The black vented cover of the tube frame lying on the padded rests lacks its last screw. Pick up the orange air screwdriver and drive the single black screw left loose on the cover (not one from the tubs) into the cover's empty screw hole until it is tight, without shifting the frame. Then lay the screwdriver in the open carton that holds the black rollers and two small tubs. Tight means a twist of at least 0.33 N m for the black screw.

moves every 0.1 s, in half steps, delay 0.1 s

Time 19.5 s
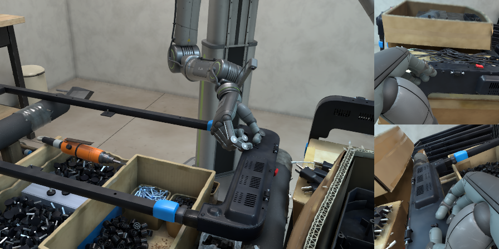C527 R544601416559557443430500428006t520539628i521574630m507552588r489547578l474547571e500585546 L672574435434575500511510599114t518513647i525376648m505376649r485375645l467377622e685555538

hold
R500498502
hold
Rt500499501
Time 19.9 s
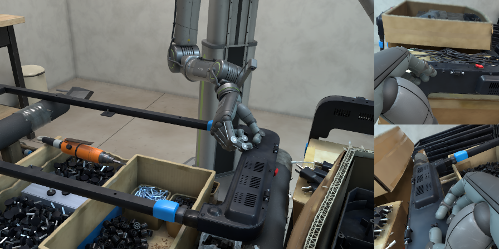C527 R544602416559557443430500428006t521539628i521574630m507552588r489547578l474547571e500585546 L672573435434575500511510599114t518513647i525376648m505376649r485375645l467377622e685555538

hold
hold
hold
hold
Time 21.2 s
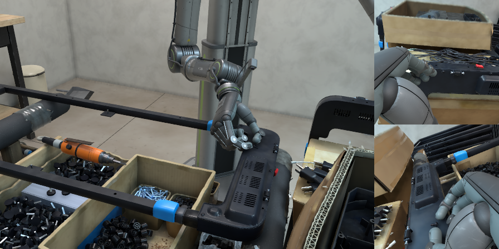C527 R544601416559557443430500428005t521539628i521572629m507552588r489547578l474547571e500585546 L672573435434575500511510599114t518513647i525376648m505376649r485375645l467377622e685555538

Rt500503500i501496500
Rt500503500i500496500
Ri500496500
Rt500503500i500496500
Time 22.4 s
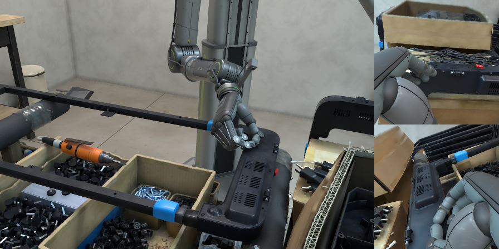C527 R544601416559557443430500428000t521545628i522564630m508552585r489548576l475547568e500585546 L672573435434575500511510599114t518513647i525376648m505376649r485375645l467377622e685555538

hold
hold
R498490502503500505500
R500482500508500510500
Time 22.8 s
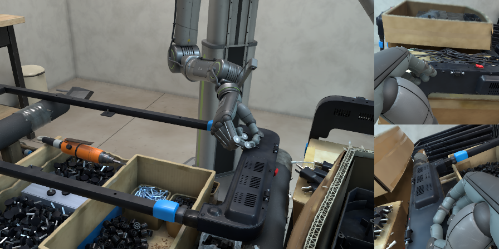C527 R544601416559557443430500428000t521545628i522564630m508552584r488548575l474547568e500585546 L672573435434575500511510599114t518513647i525376648m505376649r485375645l467377622e685555538

R500474498515496515500
R503472495522494523500
R502472492525492528500
R502472490528490532500
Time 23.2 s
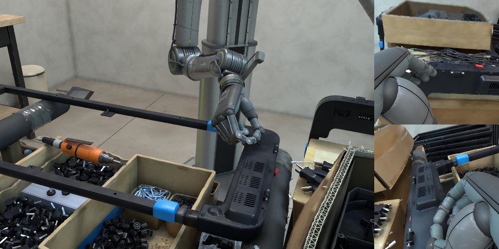C527 R544598416553568450432500427000t521545628i522564630m508552584r488548575l474547568e501585541 L672573435434575500511510599114t518513647i525376648m505376649r485375645l467377622e685555538

R501474486530488535500
R502474478530488535500
R502476462528488534500
R499478445527488536500
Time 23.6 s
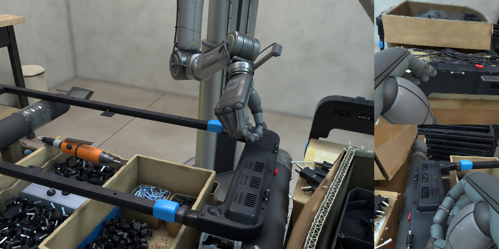C527 R544595413541585467437500423000t521545628i522564630m508552584r488548575l474547568e503585526 L672573435434575500511510599114t518513647i525376648m505376649r485375645l467377622e685555538

R497480434525488536500
R498478430525488536500
R498480430525488536500
R498480430525488536500
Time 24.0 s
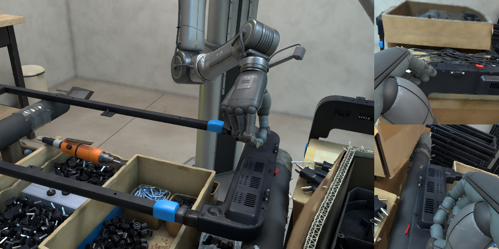C527 R543592403523596483443499418000t521545628i522564630m508552584r488548575l474547568e506580504 L672574435434575500511510599114t518513647i525376648m505376649r485375645l467377622e685556538

R494484427525488536500
R494488421525486536500
R491496414525486536500
R488502408525486536500
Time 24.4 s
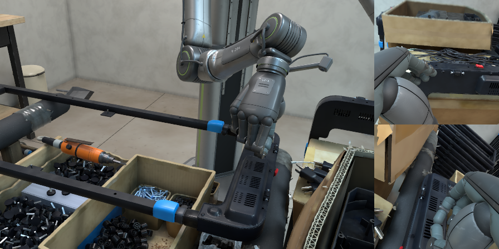C527 R542590390502600500450501414000t521545628i522564630m508552584r488548575l474547568e511571483 L672574435434576500511510599114t518513647i525376648m505376649r485375645l467377622e685556538

R486506407526486534500
R486506407524486533500
R486510416521486529500
R489516422519488526500
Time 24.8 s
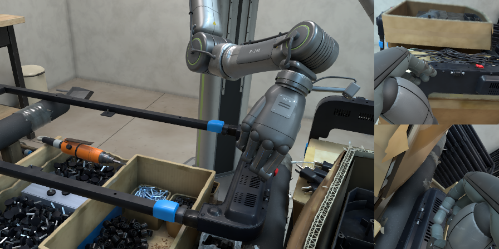C527 R538592374481597516456506410000t521545628i522564630m508552584r488548575l474547568e517558465 L672574435434576500511510599114t518513647i525376648m505376649r485375645l467377622e685556538

R488522436514490523500
R493528456509492518500
R495528476504496511500
R498520491
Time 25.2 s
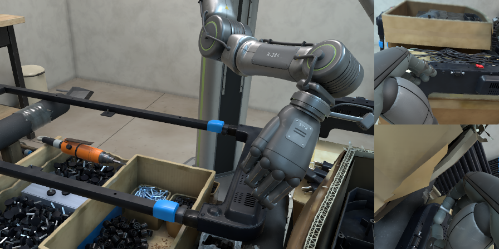C527 R536595363467591524460510409000t521545628i522564630m508552584r488548575l474547568e525546453 L672574435434576500511510599114t518513647i525376648m505376649r485375645l467377622e685556538

R498508500
hold
hold
hold
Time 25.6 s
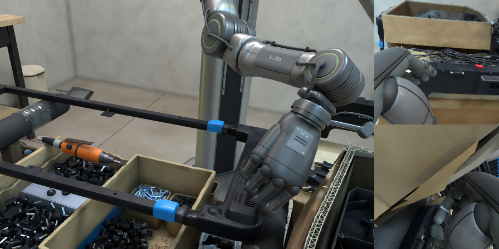C527 R536597363466591524460509409000t521545628i522564630m508552584r488548575l474547568e526544452 L672573435434575500511510599114t518513647i525376648m505376649r485375645l467377622e685556538

R504502503
R505506503
R505504503
hold
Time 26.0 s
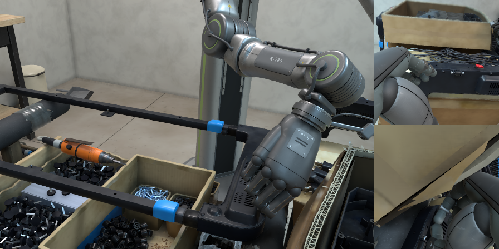C527 R536598363466591524460509409000t521545628i522564630m508552584r488548575l474547568e527545452 L672574435434575500511510599114t518513647i525376648m505376649r485375645l467377622e685556538

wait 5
R497498504
hold
hold
hold
R499500504
R499502504
R499504504
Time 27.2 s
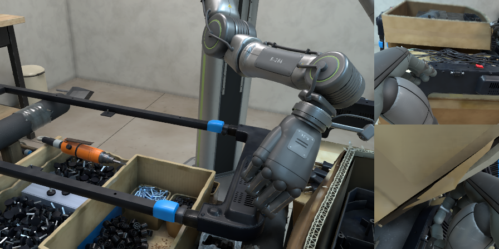C527 R536599363466591524460509409000t521545628i522564630m508552584r488548575l474547568e527545453 L672573435434575500511510599114t518513647i525376648m505376649r485375645l467377622e685556538

R500504502
R500504502
R500502502
hold
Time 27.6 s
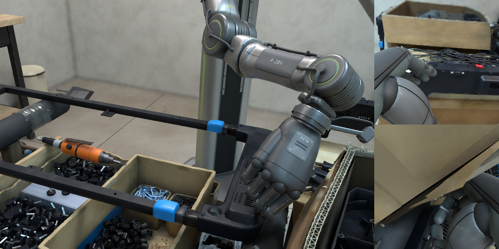C527 R537600363466591524460509409000t521545628i522564630m508552584r488548575l474547568e527545453 L672574435434575500511510599114t518513647i525376648m505376649r485375645l467377622e685556538

hold
Rt500501499i500500499m500500501
Rt500498500i499504500m500500503r500500502l500500502
Rt500497500i499507500
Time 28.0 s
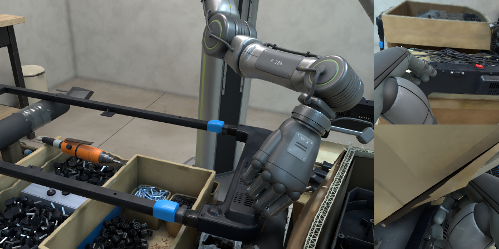C527 R537600363466591524460509409000t520544628i522564630m508552584r488548575l474547568e527545453 L672573435434575500511510599114t518513647i525376648m505376649r485375645l467377622e685556538

R499498504t500496500m500500503r500500502
Rt500498500m500500502r500500502l501500502
Rr500500502
hold
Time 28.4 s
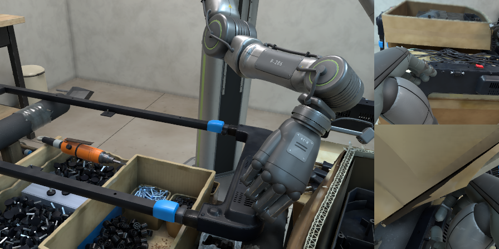C527 R537600363466591524460509409003t520541628i521571630m508552588r488548578l474547570e527545453 L672574435434575500511510599114t518513647i525376648m505376649r485375645l467377622e685556538

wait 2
R500490502
R500480502
R499468504
R496460507
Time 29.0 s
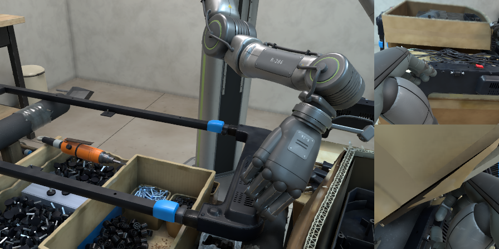C527 R537599363466591524460509409003t520541628i521571630m508552588r488548579l475547571e527545453 L672574435434575500511510599114t518513647i525376648m505376649r485375645l467377622e685556538

R496454511
R495450513
R498462512
hold
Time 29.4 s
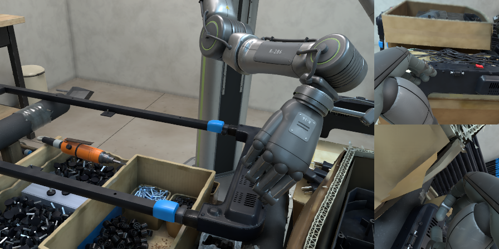C527 R536591364466591523461509409003t520541628i521571630m508552588r488548579l475547571e525546453 L672573435434575500511510599114t518513647i525376648m505376649r485375645l467377622e685556538

hold
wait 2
Rt500499501i500502502m500500501
Rt501491509i498512512m499501513r500499506l500499501
Rt500476518i497531519m498511537r499502529l502496515
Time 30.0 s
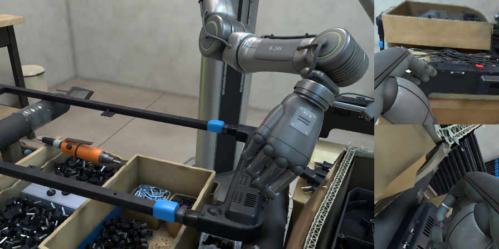C527 R536590365466591524460509409003t520541628i521571630m508552588r488548579l475547571e525546453 L672574435434575500511510599114t518513647i525376648m505376649r485375645l467377622e685556538

Rt499458518i501544515m496544555r497532559l499510545
Rt500457510i503535507m497569546r494562559l493547556
Rt498471502i505519500m499561523r498573534l490576535
Rt498486498i504509499m501529503r500542509l490564508
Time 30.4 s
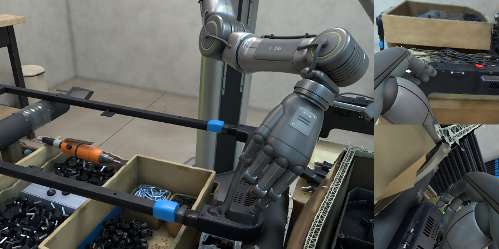C527 R536590365466591524460509409084t520501649i521615650m504590645r485574637l474556617e525546453 L672573435434575500511510599114t518513647i525376648m505376649r485375645l467377622e685556538

Rm501511499r502520498l499529495
Rr501509499l501511495
R477492514502500498500t500505501i500495500m500497500r500499499l502491504
R438480532506502493500t500509501i500490501m500491500r500492500
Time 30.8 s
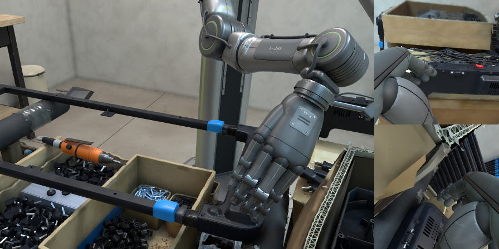C527 R536590365466591524460509409114t518487647i525624648m505624649r485622645l467618625e525546453 L672574435434575500511510599114t518513647i525376648m505376649r485375645l467377622e685556538

R400470549507502487500t500511501i500488500m500488500r500489500
R380464557507504483500t500511500i500489500m500489500r500491500l500493502
R375466562509504484500t500510500i500490500m500489500r500491500l500492501
R377468563511504484500t500511500i500490500m500489500r500489500l500490501
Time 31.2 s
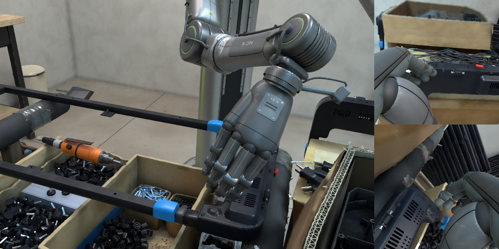C527 R523586371472592527460514409094t518499648i525610649m505612649r485612645l467608629e510551456 L672574435434575500511510599114t518513647i525376648m505376649r485375645l467377622e685556538

R377472563511504484500t500511500i500490500m500489500r500489500l500490500
R377476565512504482500t500511500i500489500m500489500r500489500l500496500
R375480564512504482500t500510500i500494500m500489500r500489500l500496500
R374484566512504482500t500508500i500495500m500495500r500495500
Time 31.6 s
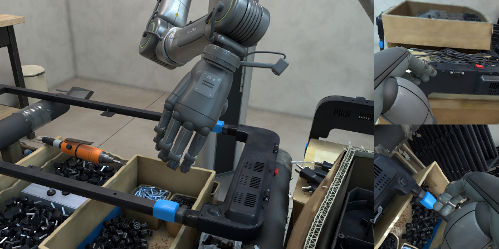C527 R502581382482593532460523411067t518512648i525597649m505598649r485599645l467596630e483551461 L672574435434575500511510599114t518513647i525376648m505376649r485375645l467377622e685556538

R375488564511504484500t500503500i500496500m500496500r500496500
R375494564511504484500t500503500
R375502564511504484500t500501500i500499500
R375508564512506482500i500499500
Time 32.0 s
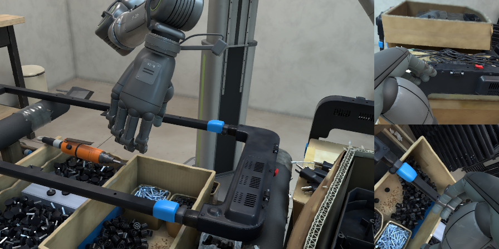C527 R481580394491592538462533414054t518519648i525591649m505591649r485592645l467594630e456543469 L671573435434575500511510599114t518513647i525376648m505376649r485375645l467377622e685556538

R377512565512506482500t500501500
R377514565509506484500
R379520565509504484500
R381524564509504484500
